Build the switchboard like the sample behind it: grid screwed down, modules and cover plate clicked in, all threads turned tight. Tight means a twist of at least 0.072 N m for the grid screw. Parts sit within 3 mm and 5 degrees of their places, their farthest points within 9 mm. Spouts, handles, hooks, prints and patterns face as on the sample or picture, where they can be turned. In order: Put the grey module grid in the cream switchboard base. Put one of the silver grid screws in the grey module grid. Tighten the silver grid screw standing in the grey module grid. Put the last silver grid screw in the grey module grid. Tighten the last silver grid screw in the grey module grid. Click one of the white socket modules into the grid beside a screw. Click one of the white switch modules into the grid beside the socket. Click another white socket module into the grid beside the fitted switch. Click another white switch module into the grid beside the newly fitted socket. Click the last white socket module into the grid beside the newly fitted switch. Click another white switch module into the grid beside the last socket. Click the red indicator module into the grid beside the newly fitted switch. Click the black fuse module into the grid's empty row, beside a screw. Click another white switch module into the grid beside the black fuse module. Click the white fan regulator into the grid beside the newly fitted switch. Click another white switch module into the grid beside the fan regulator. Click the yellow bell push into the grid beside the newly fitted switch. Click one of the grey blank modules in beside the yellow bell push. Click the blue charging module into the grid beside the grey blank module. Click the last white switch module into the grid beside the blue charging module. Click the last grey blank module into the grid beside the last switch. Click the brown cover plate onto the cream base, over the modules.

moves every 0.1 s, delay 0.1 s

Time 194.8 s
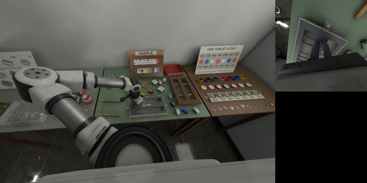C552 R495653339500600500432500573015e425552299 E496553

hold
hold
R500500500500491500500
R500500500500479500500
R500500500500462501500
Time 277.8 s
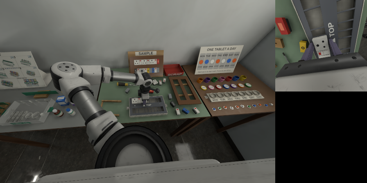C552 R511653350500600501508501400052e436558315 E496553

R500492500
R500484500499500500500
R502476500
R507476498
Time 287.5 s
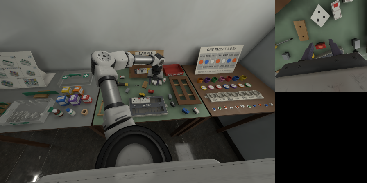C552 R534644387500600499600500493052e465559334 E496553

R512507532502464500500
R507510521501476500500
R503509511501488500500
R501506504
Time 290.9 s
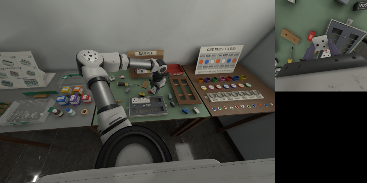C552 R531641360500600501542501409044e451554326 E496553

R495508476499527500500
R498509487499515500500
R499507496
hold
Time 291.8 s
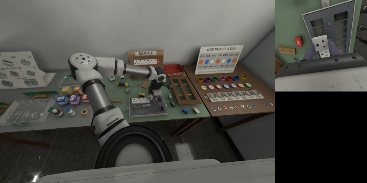C552 R529644351500600500508500400044e448556324 E496553

R499506499
R499511499
R499515500
R500517500
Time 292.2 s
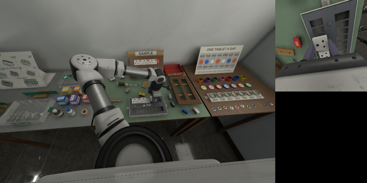C552 R529648351500600500509500400044e448557325 E496553

R501516500
R500515500
R500513499
R500514499
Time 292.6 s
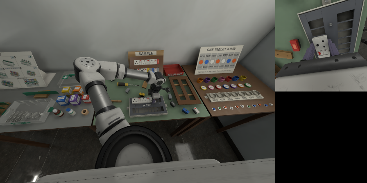C552 R529653352500600501508501400044e449560327 E496553

hold
R500508499
R500503499
R500500499
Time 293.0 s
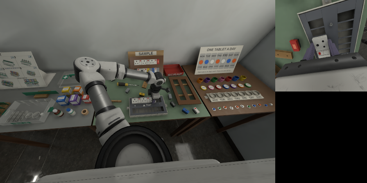C552 R529653351500600501509501400044e449560326 E496553

R500499499
hold
hold
R500500500500500500500
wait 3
R500500500500500500510
R500500500500500500508
hold
hold
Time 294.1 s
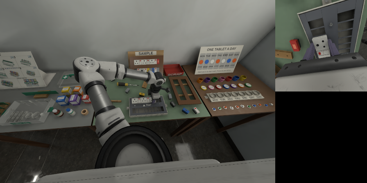C552 R529653351500600501509501400044e449560326 E496553

hold
hold
R500497500
R500491499499500500500
R500484500
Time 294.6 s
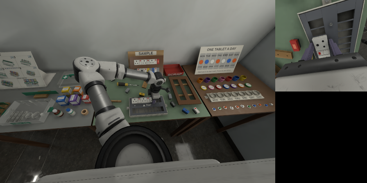C552 R529652351500600501509501400052e449560326 E496553

R501477502
R504477508
R509487519
R516497533499501500500
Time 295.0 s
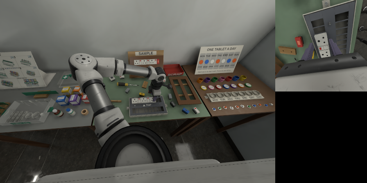C552 R530644352500600500508500400052e449555325 E496553

R522502546500503500500
R526503554500503501500
R528503557500503501500
R528503558501503500500
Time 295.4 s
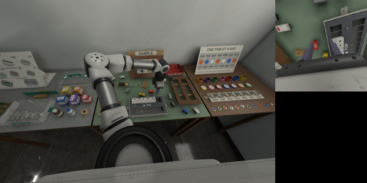C552 R538643370500600499506499400052e460559332 E496553

R527503557501503499500
R524504551501503500500
R519508538
R512510525501501500500
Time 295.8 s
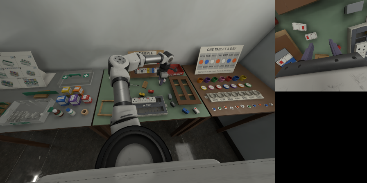C552 R550645396500600499501499400052e484568341 E496553

R505508513
R501505505
R500503501
hold
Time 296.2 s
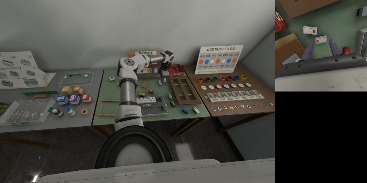C552 R552648401500600499500499400052e487571341 E496553

hold
hold
hold
R500505500
R500511499
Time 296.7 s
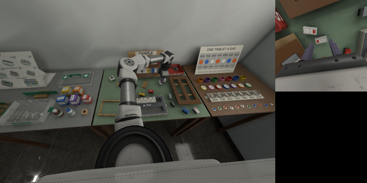C552 R552648401500600500500500400052e487571341 E496553

R500517499
R500519500
R500514500
R500506500500500500460
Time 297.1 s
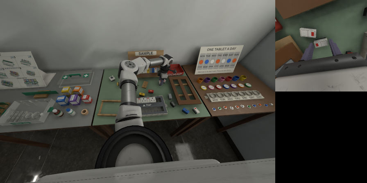C552 R552655401500600500500500400052e488574342 E496553

R500501500500500500460
R500500500500500500460
hold
R500500500500500500490
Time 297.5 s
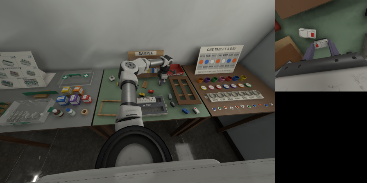C552 R552656401500600500500500400044e488575342 E496553

R500500500500500500490
R500499500500500500490
R500495500
R500488500
R499476499
R498466496
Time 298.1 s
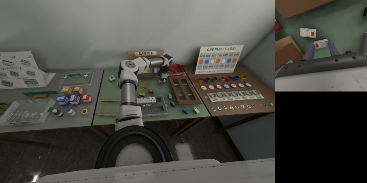C552 R552654401500600500500500400044e487574342 E496553

R495468486
R492478473500499500500
R488489459500498500500
R485497449500497500500
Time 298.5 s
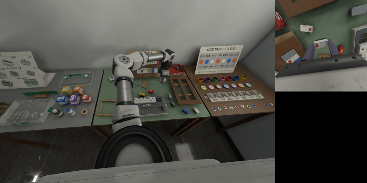C552 R550641394500600500501500400044e480565340 E496553

R482500443499497500500
R482501440499497500500
R483501442499497500500
R484502446499497500500
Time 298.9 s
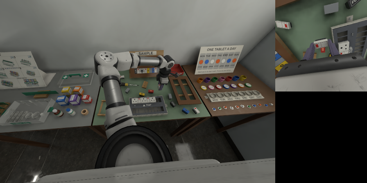C552 R544640371500600501505501400044e464558334 E496553

R488505458
R492509472499499500500
R496509486499499500500
R499506495
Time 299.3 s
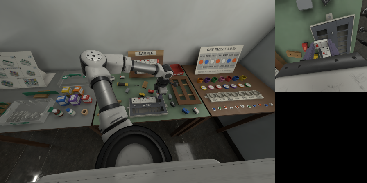C552 R538642353500600500508500400044e456556329 E496553

R500503500
hold
hold
R500500500
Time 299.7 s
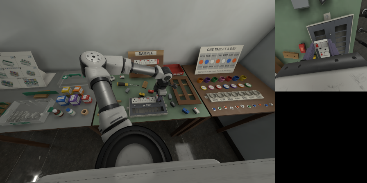C552 R538644352500600500508500400044e456556329 E496553

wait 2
R500503500
R500506500
R500511500
R500515500
R500517500
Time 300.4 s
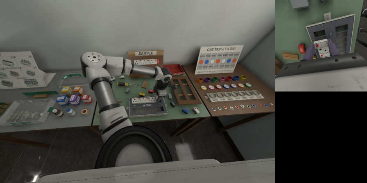C552 R538647352500600500508500400044e456558330 E496553

R500516500
R500516500
R500516499
R500515499
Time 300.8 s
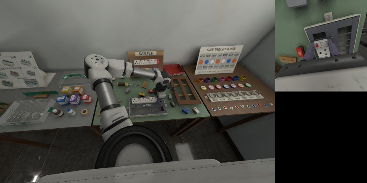C552 R538652352500600500508500400044e457561331 E496553

hold
R499508500
R499502499
R500500499
R500499499
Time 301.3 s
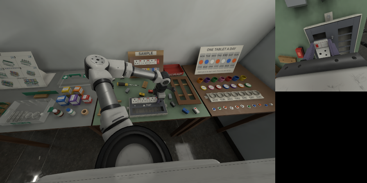C552 R538652352500600500509500400044e457561331 E496553

hold
hold
R500499500500500500510
R500499500500500500508
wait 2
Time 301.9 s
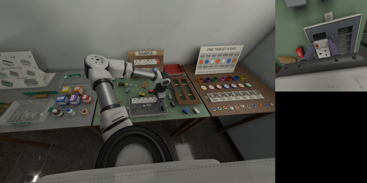C552 R538653352500600501509501400044e457561331 E496553

hold
hold
R500497500
R500492500
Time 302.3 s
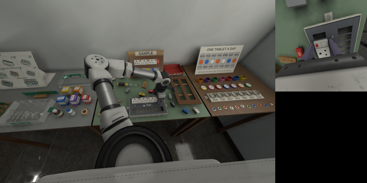C552 R538652352500600500509500400052e457561331 E496553

R499484500500499500500
R499477501
R499478504500494500500
R496488509500485500500
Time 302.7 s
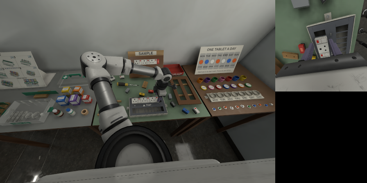C552 R538644352500600500512500401052e456556329 E496553

R493497516500473500500
R490501522500463500500
R489502527500456500500
R488503528500453500500
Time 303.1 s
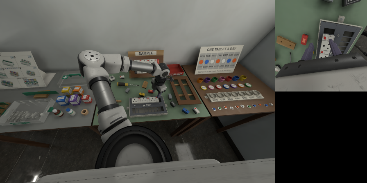C552 R535643360500600500552500415052e455555328 E496553

R488503528500454500500
R488504527501456501500
R490506522501462501500
R493509516500473500500
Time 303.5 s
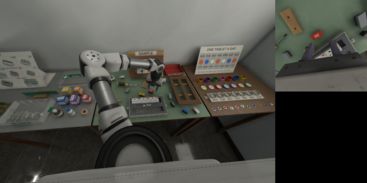C552 R529644371500600500594500466052e455555329 E496553

R496510509500484500500
R499507504501493500500
R500503501
R500501500500500500500
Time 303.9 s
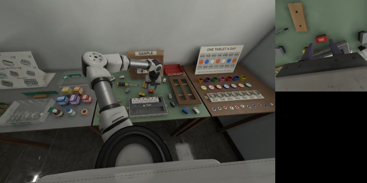C552 R528648375500600500599500486052e456557330 E496553

hold
hold
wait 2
R501506501
R501512501
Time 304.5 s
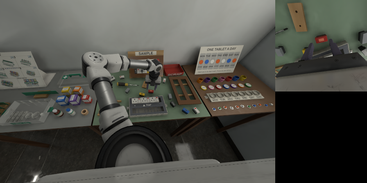C552 R528648375500600500599500486052e456557330 E496553

R501517500
R501519500
R501514500
R500506500500500500460
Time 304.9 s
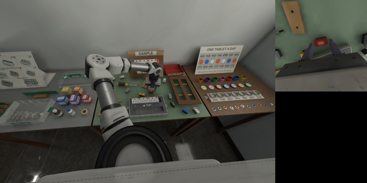C552 R528655375500600500599500486052e458562331 E496553

R500501500500500500460
R500500500500500500460
hold
hold
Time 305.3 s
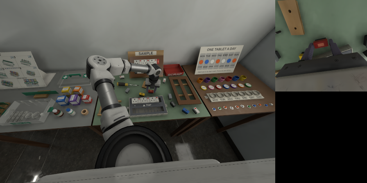C552 R528656375500600500599500486051e458562332 E496553

R500500500500500500490
R500499500500500500490
R500495500500500500490
R500488500
